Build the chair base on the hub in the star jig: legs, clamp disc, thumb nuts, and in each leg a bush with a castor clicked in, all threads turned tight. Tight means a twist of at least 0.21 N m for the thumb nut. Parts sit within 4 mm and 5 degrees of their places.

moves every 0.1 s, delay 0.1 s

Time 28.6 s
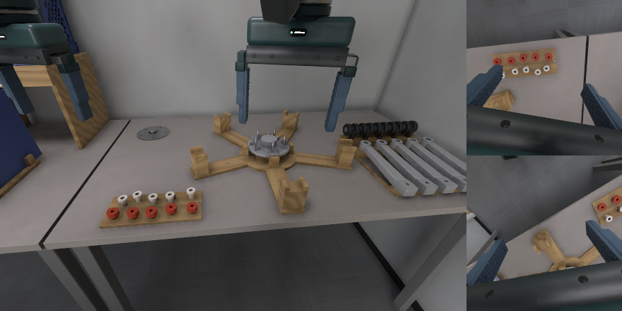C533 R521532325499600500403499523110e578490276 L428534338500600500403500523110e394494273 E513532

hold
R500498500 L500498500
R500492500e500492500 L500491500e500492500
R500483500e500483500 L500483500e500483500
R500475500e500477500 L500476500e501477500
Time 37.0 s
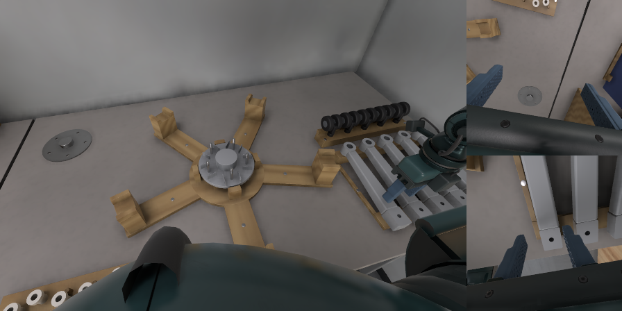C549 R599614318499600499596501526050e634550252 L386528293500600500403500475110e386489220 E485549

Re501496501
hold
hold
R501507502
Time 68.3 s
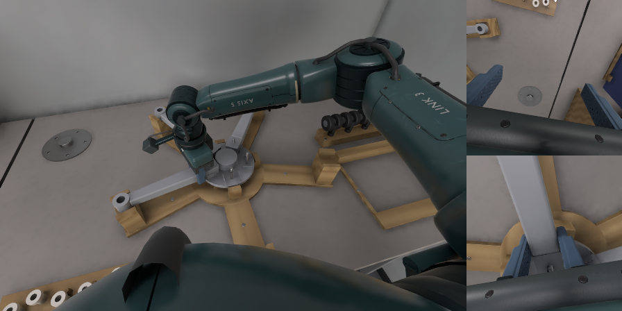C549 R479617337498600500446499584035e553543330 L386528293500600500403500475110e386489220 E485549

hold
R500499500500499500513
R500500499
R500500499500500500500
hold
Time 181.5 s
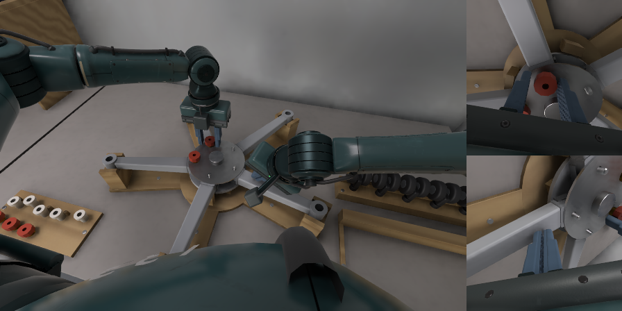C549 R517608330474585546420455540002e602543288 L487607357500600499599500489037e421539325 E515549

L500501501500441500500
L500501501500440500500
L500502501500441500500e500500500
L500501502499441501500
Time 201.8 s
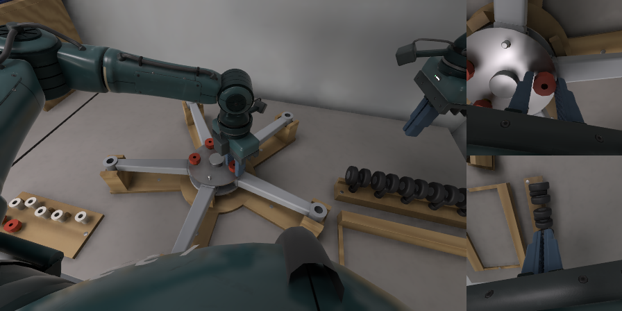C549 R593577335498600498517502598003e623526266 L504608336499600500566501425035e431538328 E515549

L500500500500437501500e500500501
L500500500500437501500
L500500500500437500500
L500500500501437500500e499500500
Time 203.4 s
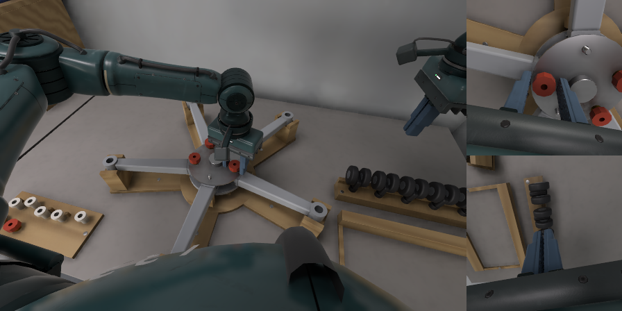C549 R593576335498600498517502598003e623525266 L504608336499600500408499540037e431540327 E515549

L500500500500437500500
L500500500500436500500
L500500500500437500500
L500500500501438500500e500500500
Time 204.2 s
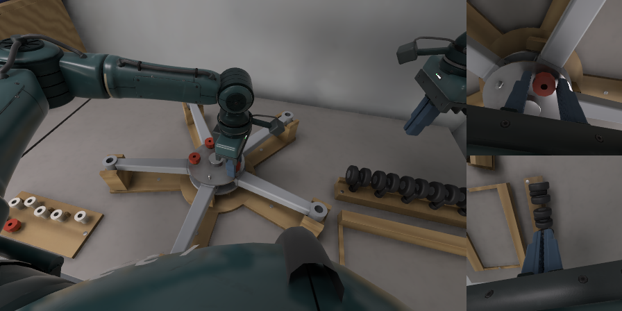C549 R593576335498600498517502598003e623525266 L504608336499600500471500404031e430541327 E515549

L500500500500557500500
L500500499500562500500e502494501
L500500499500564500500
L500500500500564500490
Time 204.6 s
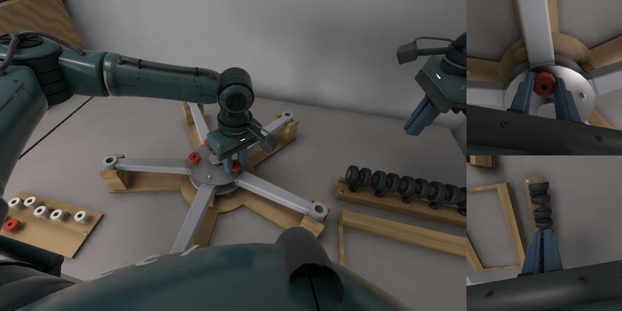C549 R593575335498600498517502598003e623524267 L504607336499600501412500452027e430539327 E515549

L500500500499563500500e501499500
L500500500500563500500
L500500499500563500500
L500500500500562500500e501495501
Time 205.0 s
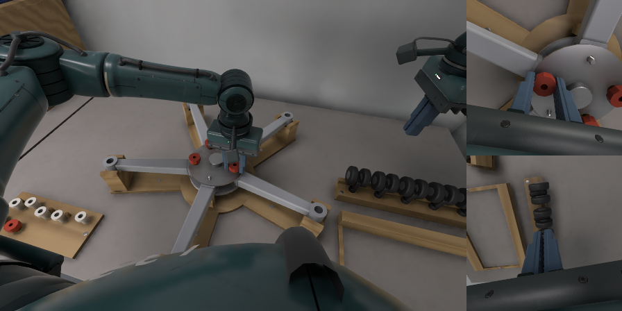C549 R593576335498600498517502598003e623525267 L504609336499600501408499540027e430540327 E515549

L499500500499562500500
L499500500500563500500
L499500500500563500500
L499500500500564500500e501498500
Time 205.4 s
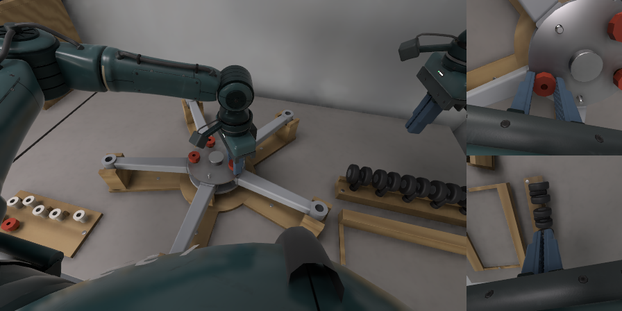C549 R593575335498600498517502598003e623525266 L504607336499600500473499596027e430538327 E515549

L499500500500563500500
L499500500500562500500
L499500500500563500500e501496501
L499500500500563500500
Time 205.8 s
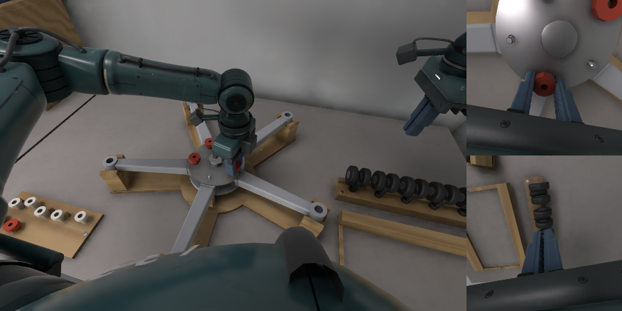C549 R593576335498600498517502598003e623525266 L504608336499600500558500581027e431539328 E515549

L499500500500563500500
L499500500500563500500
L499500500500564500500e501498501
L499500500500563500500
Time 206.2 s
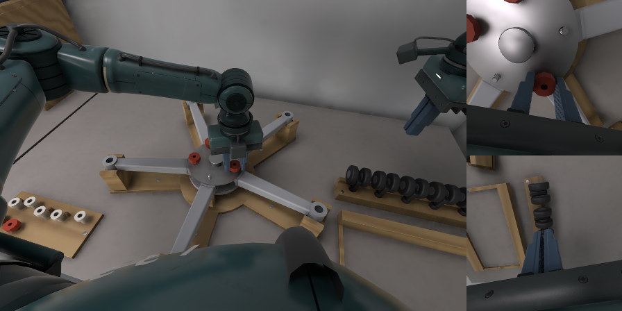C549 R593576335498600498517502598003e623525266 L504608336499600501600501505027e431538328 E515549

L500500500500563500500
L500500500500563500500e501498501
L500500500500564500500
L500500500500558500500
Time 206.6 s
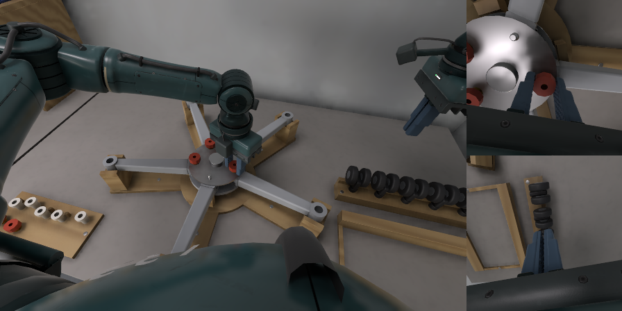C549 R593576335498600498517502598003e623526266 L504609336499600501566501425027e431538328 E515549

L500500500500538500500
hold
hold
hold
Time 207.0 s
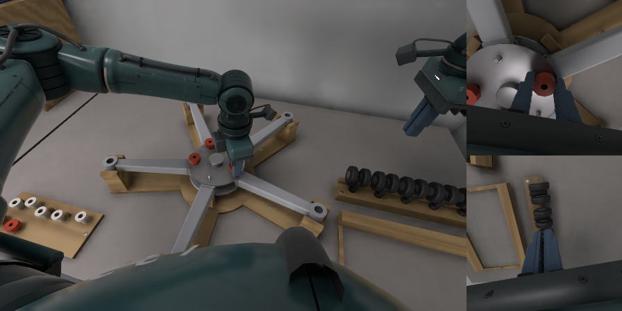C549 R593577335498600498517502598003e623526266 L504609336499600501527501404027e431538328 E515549

L500500500500475500510e500498501
L500500500500450500500
L500500500500439500500
L500500500500438500500e500500501
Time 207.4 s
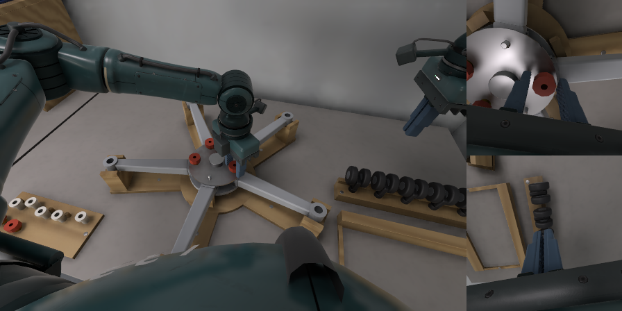C549 R593577335498600498517502598003e623526266 L504609336499600501566501425037e431538328 E515549

L500500500500437500500
L500500500500437500500
L500500500500437500500e499501500
L499500500500437501500
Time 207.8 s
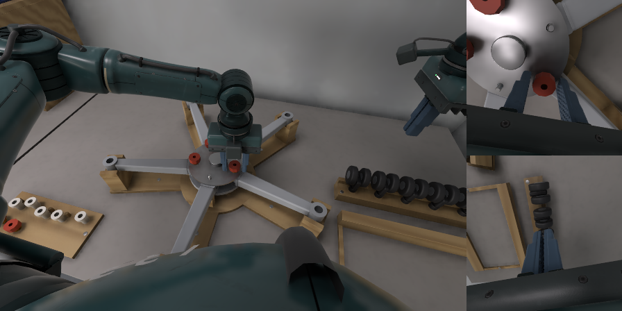C549 R593576335498600498517502598003e623525266 L504609336499600501600501504037e431538328 E515549

L500499500500437501500
L500500500500437500500e500501500
L500500500500438500500
L500500500500438500500
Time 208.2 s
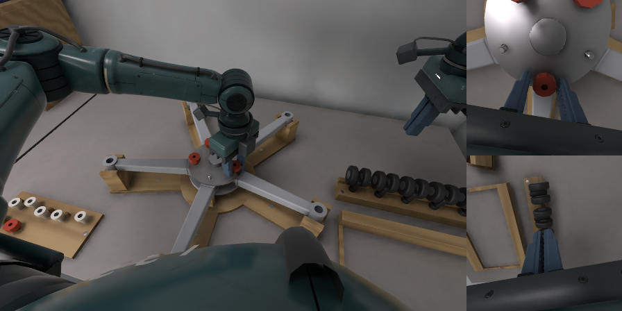C549 R593576335498600498517502598003e623525266 L504608336499600500559500580037e431539328 E515549

L500500500500437500500e500501500
L500500500500436500500
L500500500500437500500
L500500500500437501500e499500500
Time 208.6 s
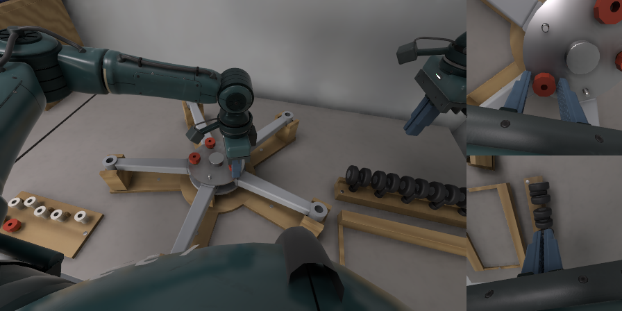C549 R593576335498600498517502598003e623525266 L504608336499600500474500597037e431539328 E515549

L500500500500437501500
L501500500500437500500
L500500500500437500500e500501500
L500500500500437500500
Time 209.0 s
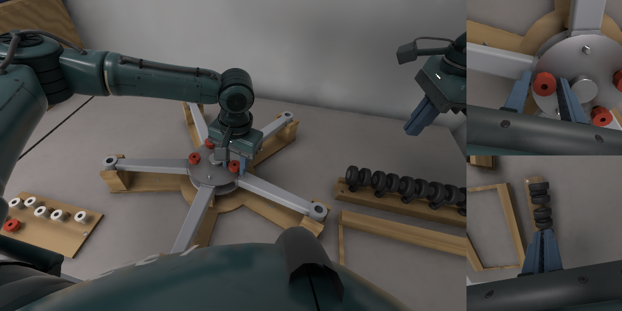C549 R593576335498600498517502598003e623525266 L504608336499600500409499541037e431540328 E515549

L500500500501436500500
L500500500501436500500
L500500500500437500500e501501500
L500500500500437500500
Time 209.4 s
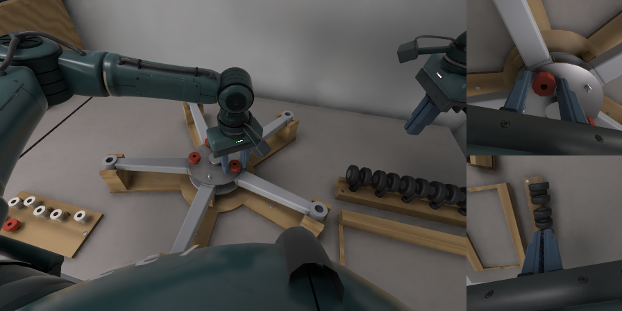C549 R593576335498600498517502598003e623525266 L504608336499600501411500453037e430540327 E515549

L500500500500437500500
L500501500500445500484
L500500500500487500500e499498500
L500500500500532500500
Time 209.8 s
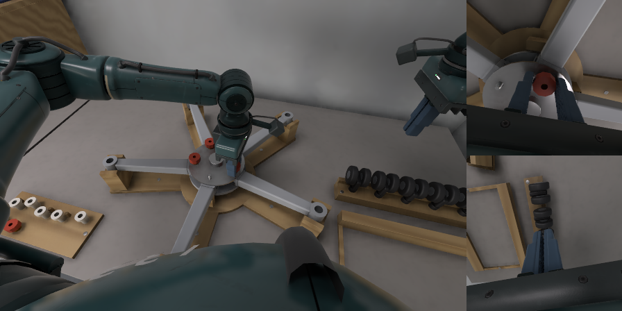C549 R593576335498600498517502598003e623525266 L504609336499600500470500404028e430542327 E515549

L500500500500557500500
L500500499500562500500
L500500499500563500500e500497500
L500500499499563500490
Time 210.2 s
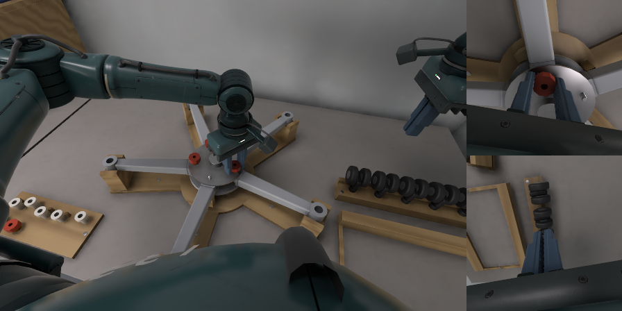C549 R593576335498600498517502598003e623525266 L504609336499600501412500453027e430541327 E515549

L500500499499563500500
L500500499500563500500e502495501
L500500499499564500500
L499500499499563500500
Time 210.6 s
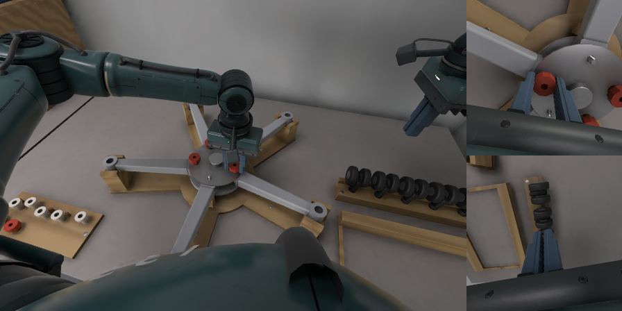C549 R593576335498600498517502598003e623525266 L504608336499600501408499539027e431539327 E515549

L499500499500563500500
L499500499500563500500e500497500
L499500499499562500500
L499500500499563500500
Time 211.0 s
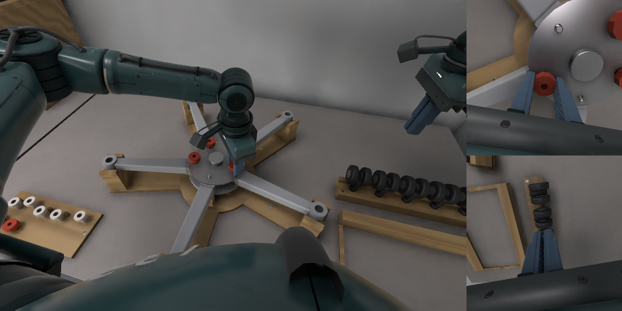C549 R593576335498600498517502598003e623525266 L504608336499600501474499597027e431539327 E515549

L499500500499563500500e500499500
L499500500499563500500
L499500500499563500500e501495501
L499500500499562500500
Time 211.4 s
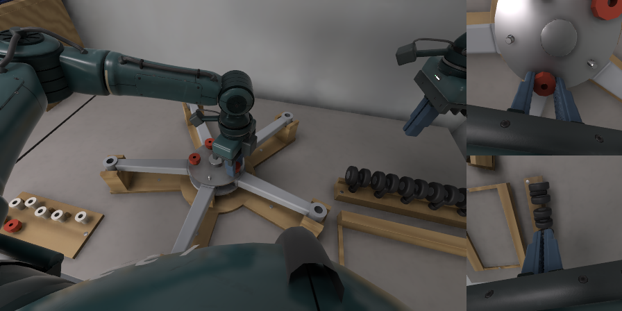C549 R593577335498600498517502598003e623525267 L504609336499600501559500581027e431539328 E515549

L499500500500563500500
L499500500500563500500
L499500500500564501500e501497501
L499500501500563501500
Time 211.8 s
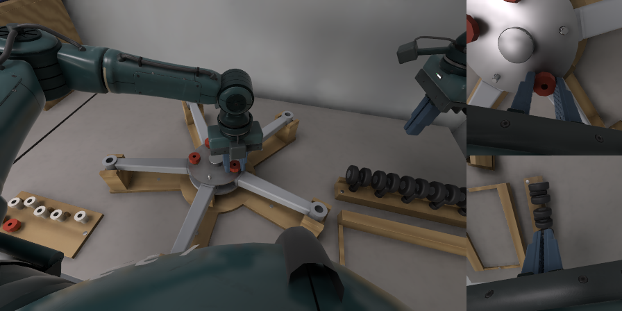C549 R593576335498600498517502598003e623525266 L504608336499600501600501504027e431538328 E515549

L500500501500562500500
L500500501500563500500e501499501
L500500500500562500500
L500500500500555500500
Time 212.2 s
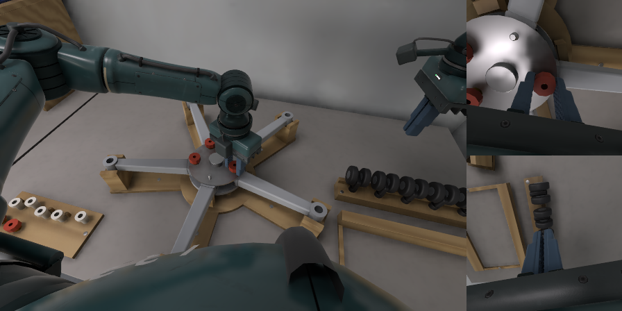C549 R593576335498600498517502598003e623525267 L504609336499600501566501425027e431538328 E515549

L500500500500514500500e501499501
L500500500500468501510
L500500500500442501500
L500500500500437500500e501501501
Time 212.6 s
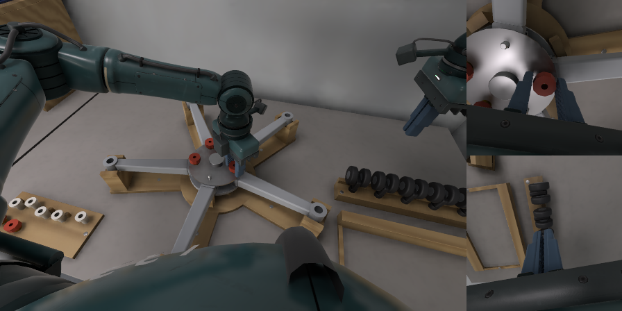C549 R593576335498600498517502598003e623525267 L504609336499600500565501424036e431538328 E515549

L500500500500437500500
L500500500500437500500
L500500500500437500500e499500500
L500500500500437501500
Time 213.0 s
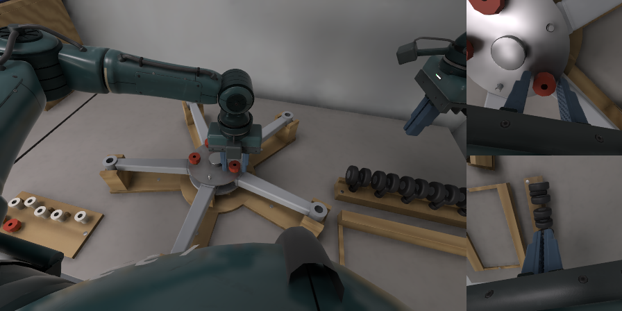C549 R593576335498600498517502598003e623525266 L504609336499600500600501504037e431538328 E515549

L500500500500438501500
L500500500501437500500e500501500
L499500500501436500500
L500500500500437500500
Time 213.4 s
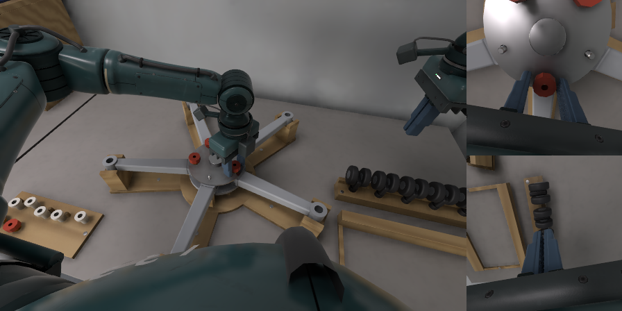C549 R593576335498600498517502598003e623525266 L504609336499600501560500580037e431538328 E515549

L500501500499437500500e500502500
L500500500500437500500
L500499500500436501500
L500500500500437500500e501502500
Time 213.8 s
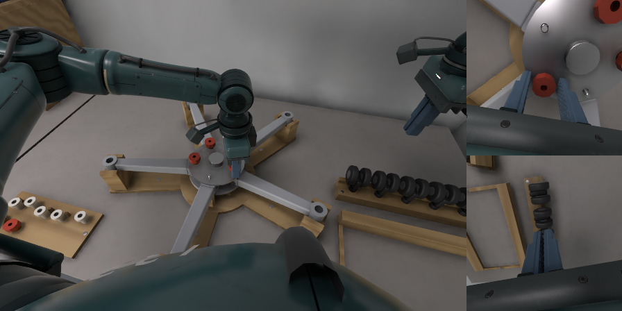C549 R593576335498600498517502598003e623525266 L504609336499600500474500597037e431539327 E515549

L501500500500437500500
L500500500500437500500
L500500500500437500500e500500500
L500500500500437500500
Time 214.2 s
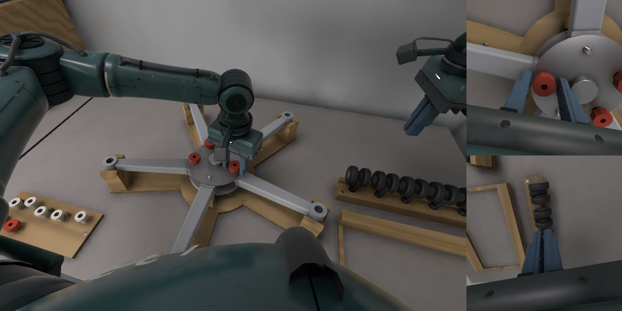C549 R593576335498600498517502598003e623525266 L504609336499600500409499540037e430540327 E515549

L501500500500437500500
L500501499500437501500
L500500500500437501500e500501500
L500500500501438500500
